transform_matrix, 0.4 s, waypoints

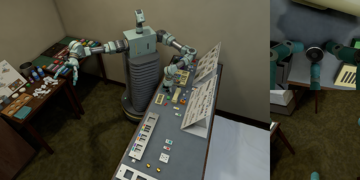R 486 -684 435, 76 -43 -49, -64 -63 -44, 142, tips 0 -82 147, 71 41 147, -71 41 147. L 483 76 15, 0 0 -100, 100 0 0, 42, tips 0 29 147, 26 -15 147, -25 -14 147. Base. Camera 1443 -534 1182, -67 21 -71, 35 93 -6
right matrix: 0.116 -0.643 0.757 0.486 -0.645 -0.628 -0.434 -0.684 0.755 -0.438 -0.488 0.435; gripper: 0.142; thumb: 0.000 -0.082 0.147; index: 0.071 0.041 0.147; middle: -0.071 0.041 0.147
left matrix: 0.002 1.000 -0.003 0.483 1.000 -0.002 -0.001 0.076 -0.001 -0.003 -1.000 0.015; gripper: 0.042; thumb: 0.000 0.029 0.147; index: 0.026 -0.015 0.147; middle: -0.025 -0.014 0.147
base: 0.000 0.000 0.000

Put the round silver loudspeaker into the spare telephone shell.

right matrix: 0.115 -0.642 0.758 0.485 -0.645 -0.628 -0.434 -0.684 0.755 -0.439 -0.487 0.436
left matrix: 0.002 1.000 -0.002 0.483 1.000 -0.002 -0.001 0.076 -0.001 -0.002 -1.000 0.016; gripper: 0.030; thumb: 0.000 0.021 0.147; index: 0.018 -0.010 0.146; middle: -0.017 -0.010 0.146
